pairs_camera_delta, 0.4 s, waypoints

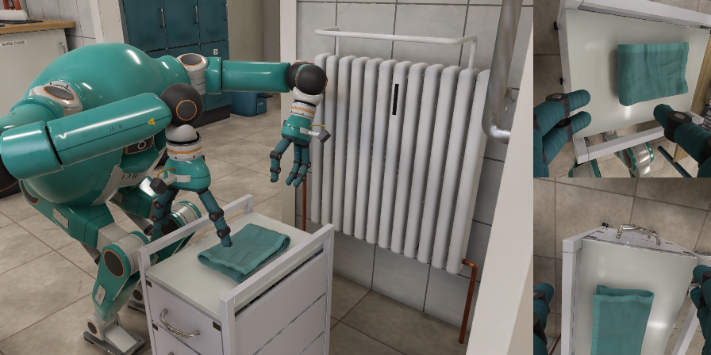R -138 96 849, 1 92 40, -88 -18 44, 126, tips 0 -75 146, 12 74 147, -12 74 147. L 42 1 1080, -26 96 6, -59 -12 -80, 59, tips 0 39 145, 12 -38 146, -12 -37 147. Camera 1076, -2 -92 -40

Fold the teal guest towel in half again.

done
